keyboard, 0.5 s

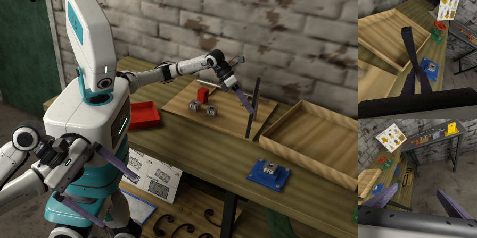R -143 691 655, 75 65 -13, -50 43 -75, 128. L 312 826 1278, 60 71 -37, -7 -42 -91, 13. Base. Camera 1025, 1 56 83, 100 -2 0

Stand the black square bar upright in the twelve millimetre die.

L> d31 r5 s65 i12 e15 l8 x13
